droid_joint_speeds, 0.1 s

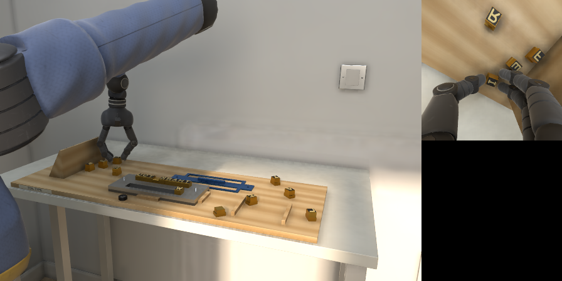R joints 108 6 -112 89 -67 19 46, 771 145 51, -2 6 -100, -60 79 6, 25, tips 0 -24 176, 15 24 178, -15 24 177. Torso joints 627. Base. Camera -232 -723 447, 87 42 -26, 44 -90 1

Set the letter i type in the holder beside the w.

[-0.03, 0.01, -0.01, 0.01, 0.01, -0.03, 0.00, 0.82, 0.000, 0.000, 0.000, 0.000, 0.000, 0.000, 0.000, 0.000, 0.000, 0.000, 0.000, 0.000, 0.00]
